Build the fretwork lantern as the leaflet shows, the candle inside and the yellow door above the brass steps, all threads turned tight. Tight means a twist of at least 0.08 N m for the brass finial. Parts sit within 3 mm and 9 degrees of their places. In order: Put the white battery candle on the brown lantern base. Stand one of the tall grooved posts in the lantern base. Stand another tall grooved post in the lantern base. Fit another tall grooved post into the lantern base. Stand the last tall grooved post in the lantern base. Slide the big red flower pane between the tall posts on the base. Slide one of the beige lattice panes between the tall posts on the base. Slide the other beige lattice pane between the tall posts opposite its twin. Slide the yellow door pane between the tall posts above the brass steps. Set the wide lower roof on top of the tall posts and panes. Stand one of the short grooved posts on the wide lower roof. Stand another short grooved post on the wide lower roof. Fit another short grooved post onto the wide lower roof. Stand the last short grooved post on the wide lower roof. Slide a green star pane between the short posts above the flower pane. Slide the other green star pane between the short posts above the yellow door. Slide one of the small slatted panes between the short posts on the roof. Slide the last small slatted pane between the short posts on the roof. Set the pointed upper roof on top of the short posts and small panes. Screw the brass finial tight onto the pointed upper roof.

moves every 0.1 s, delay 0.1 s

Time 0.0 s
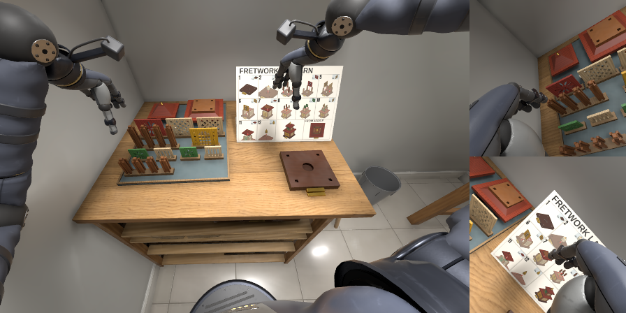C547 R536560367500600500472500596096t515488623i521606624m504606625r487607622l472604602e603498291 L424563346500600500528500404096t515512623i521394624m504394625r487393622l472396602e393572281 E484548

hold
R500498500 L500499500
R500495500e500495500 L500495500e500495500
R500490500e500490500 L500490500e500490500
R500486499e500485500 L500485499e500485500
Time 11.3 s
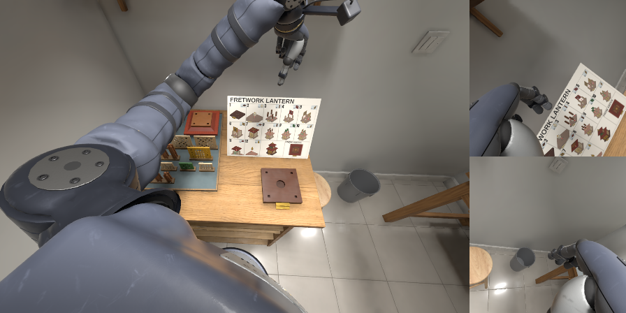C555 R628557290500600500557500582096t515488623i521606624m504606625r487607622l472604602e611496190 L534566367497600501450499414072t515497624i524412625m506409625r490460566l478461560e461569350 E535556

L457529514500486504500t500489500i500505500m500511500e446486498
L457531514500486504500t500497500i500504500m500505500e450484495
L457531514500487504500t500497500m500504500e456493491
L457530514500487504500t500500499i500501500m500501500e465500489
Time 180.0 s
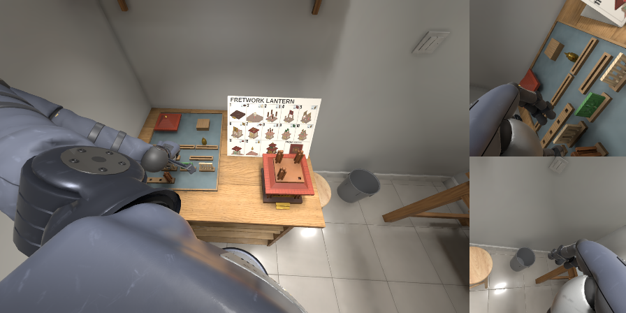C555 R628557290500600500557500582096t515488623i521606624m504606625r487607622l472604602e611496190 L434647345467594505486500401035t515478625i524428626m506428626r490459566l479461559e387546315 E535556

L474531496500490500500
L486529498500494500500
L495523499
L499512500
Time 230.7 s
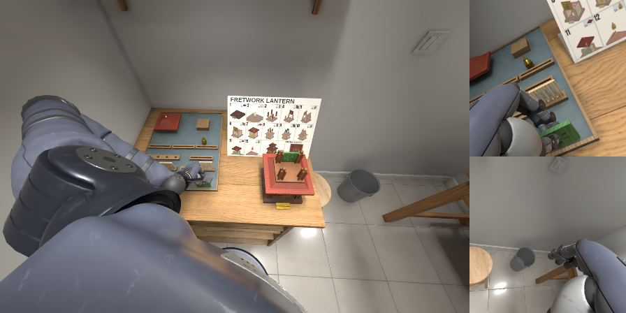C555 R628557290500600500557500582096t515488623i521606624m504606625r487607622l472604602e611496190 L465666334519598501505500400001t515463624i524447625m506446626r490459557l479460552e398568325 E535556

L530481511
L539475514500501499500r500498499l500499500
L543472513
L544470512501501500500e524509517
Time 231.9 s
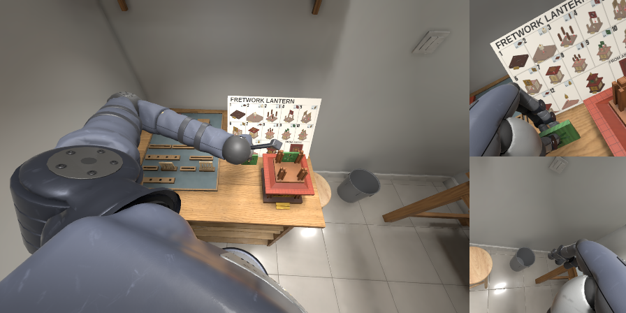C555 R628557290500600500557500582096t515488623i521606624m504606625r487607622l472604602e611496190 L516632343520598502503502400001t515463624i524447625m506446626r490457556l478458551e431578343 E535556

L545470491501501499500e552501509
L545470487e554499506
L543472482e556498502
L541475478e555495499
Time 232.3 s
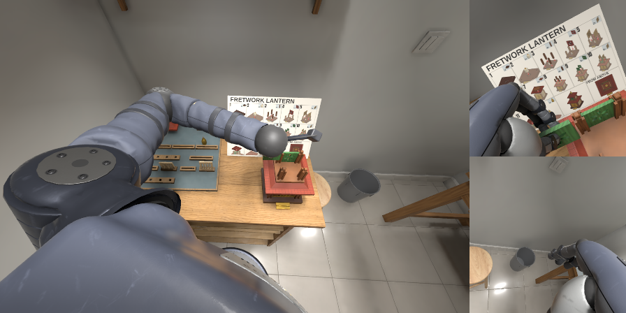C555 R628557290500600500557500582096t515488623i521606624m504606625r487607622l472604602e611496190 L535619339521598503502502400001t515463624i524447625m506446626r490457556l478458551e453578347 E535556

L535485477e548490498
L528496480501501500500e538484499
L517508487e524487499
L508515494e511495499
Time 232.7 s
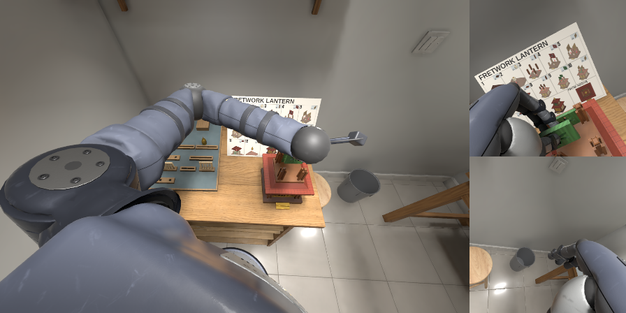C555 R628557290500600500557500582096t515488623i521606624m504606625r487607622l472604602e611496190 L551612330521598503501503400001t515463624i524447625m506446626r490457556l478458551e474574347 E535556

L502511498e503501499
hold
hold
L500500500
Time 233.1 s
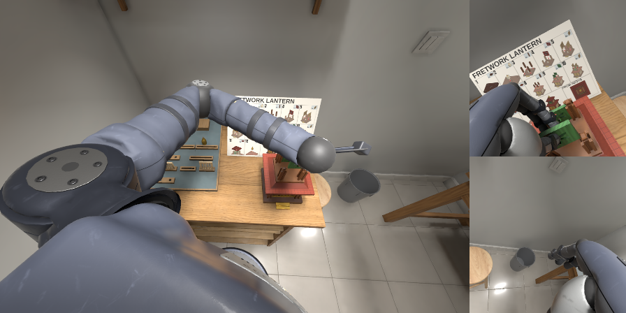C555 R628557290500600500557500582096t515488623i521606624m504606625r487607622l472604602e611496190 L553616329521598504501503400001t515463624i524447625m506446626r490457556l478458551e477573346 E535556

L500501500
L499504501
L497506501
L498508500
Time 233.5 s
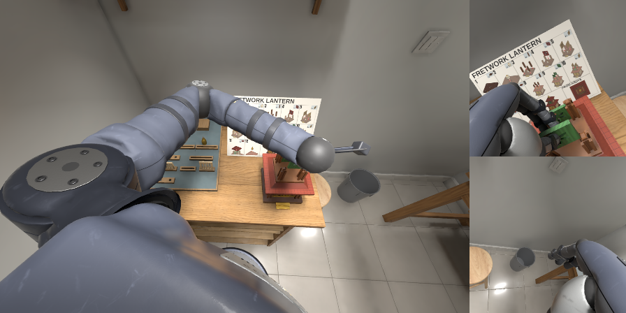C555 R628557290500600500557500582096t515488623i521606624m504606625r487607622l472604602e611496190 L553617329521598503501503400001t515463624i524447625m506446626r490457556l478458551e476573346 E535556

L499509500
L500510500
L500508500
L500505499
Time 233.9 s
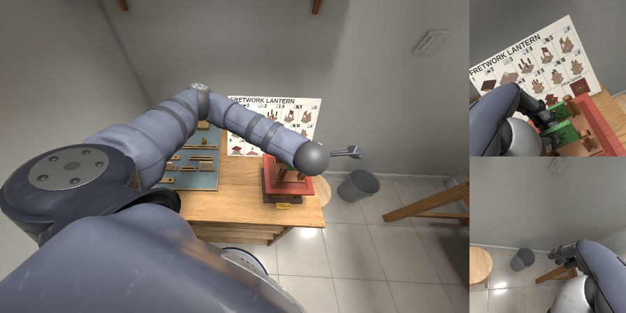C555 R628557290500600500557500582096t515488623i521606624m504606625r487607622l472604602e611496190 L553621329521598503501503400001t515463624i524447625m506446626r490457556l478458551e476575346 E535556

hold
hold
hold
L500507500
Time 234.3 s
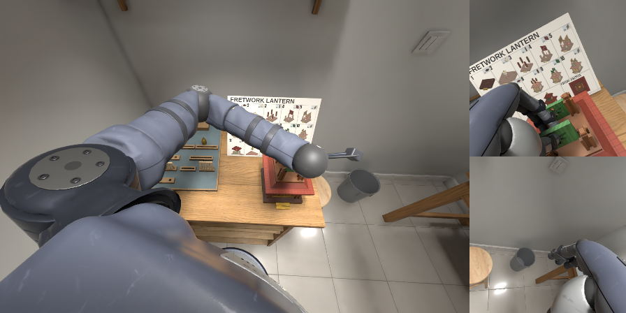C555 R628557290500600500557500582096t515488623i521606624m504606625r487607622l472604602e611496190 L553622329521598503501503400001t515463624i524447625m506446626r490457556l478458551e476576346 E535556

L500515500500501501500
L500522500
L500523500501500500500e499508497
L499520500e500506497
